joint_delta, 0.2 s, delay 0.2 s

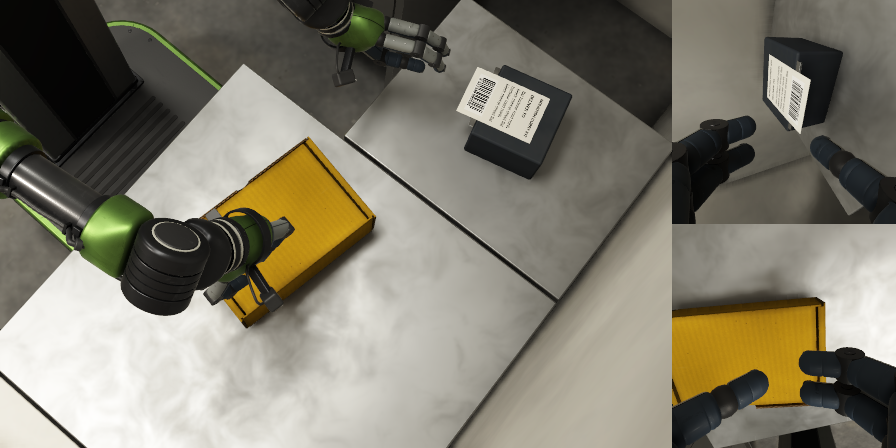R joints -7 10 85 40 -81 106, 541 -87 955, 2 3 -100, -18 -98 -3, 20, tips 0 -19 129, 12 18 131, -12 17 131. L joints -3 -11 92 -17 -65 33, 523 288 918, 78 42 -46, -46 -13 -88, 40, tips 0 28 145, 12 -29 146, -12 -29 146. Torso joints 808. Base. Camera 764 -189 2030, -16 19 -97, 76 65 1

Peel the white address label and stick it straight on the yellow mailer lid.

R500500499500500500499t500500500i500500500m500499500 L504534321376738636489t500495499i500505499m500505499 B500500500
